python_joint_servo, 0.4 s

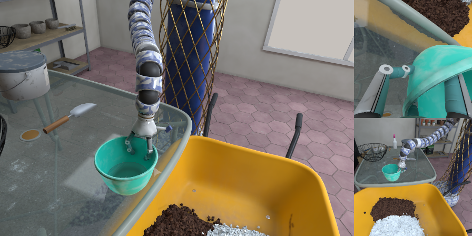R joints -29 23 -8 8 -12 -31 37, 786 323 804, 18 1 -98, 98 8 18, 31, tips 0 -2 137, 29 17 146, -29 18 146. Torso joints 541. Camera 1351 781 1474, -72 -40 -57, -53 85 7
arm.servo_j([-0.500, 0.400, -0.138, 0.140, -0.213, -0.543, 0.643])
arm.gripper.move(0.031)
arm.move_thumb(0.000, -0.002, 0.137)
arm.move_index(0.029, 0.017, 0.146)
arm.move_middle(-0.029, 0.018, 0.146)
torso.move(0.541)

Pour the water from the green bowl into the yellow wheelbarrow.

arm.servo_j([-0.505, 0.398, -0.157, 0.185, -0.228, -0.601, 0.649])
arm.gripper.move(0.036)
arm.move_thumb(0.000, 0.012, 0.126)
arm.move_index(0.031, 0.010, 0.146)
arm.move_middle(-0.032, 0.010, 0.146)
